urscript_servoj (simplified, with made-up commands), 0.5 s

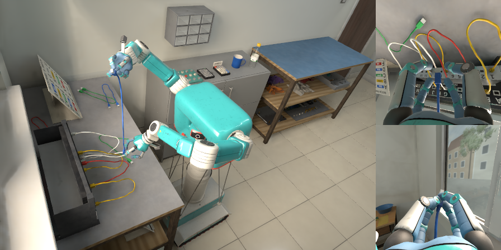R joints 132 53 -83 78 68 -5 -167, 560 14 658, 56 78 28, 69 -25 -68, 4, tips 0 1 121, 7 0 123, 0 18 122, -10 0 121. L joints 118 39 -94 110 73 -53 40, 487 -28 158, 50 -34 -79, -23 83 -50, 36, tips 0 25 123, 24 0 123, 0 -24 123, -25 0 123. Torso joints 294. Base. Camera 876 798 1164, -50 -57 -66, -82 55 14
right: servoj([2.3100, 0.9202, -1.4411, 1.3566, 1.1794, -0.0796, -2.9104])
right: rq_move(248)
right: set_thumb([0.000, 0.001, 0.121])
right: set_index([0.007, 0.000, 0.123])
right: set_middle([0.000, 0.018, 0.122])
right: set_ring([-0.010, 0.000, 0.121])
left: servoj([2.0639, 0.6813, -1.6482, 1.9191, 1.2747, -0.9189, 0.6910])
left: rq_move(183)
left: set_thumb([0.000, 0.025, 0.123])
left: set_index([0.024, 0.000, 0.123])
left: set_middle([0.000, -0.024, 0.123])
left: set_ring([-0.025, 0.000, 0.123])
set_torso([0.294])
set_base([0.000, 0.000, 0.0000])

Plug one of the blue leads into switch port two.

right: rq_move(255)
right: set_thumb([0.000, 0.017, 0.109])
right: set_index([-0.020, 0.000, 0.102])
right: set_middle([0.008, -0.015, 0.098])
right: set_ring([0.004, 0.010, 0.112])
left: servoj([2.0528, 0.6474, -1.6427, 1.8331, 1.3043, -0.9069, 0.6275])
left: rq_move(215)
left: set_thumb([0.000, 0.018, 0.124])
left: set_index([0.015, 0.000, 0.123])
left: set_middle([0.000, -0.014, 0.124])
left: set_ring([-0.016, 0.000, 0.123])
set_base([0.000, 0.000, 0.0001])
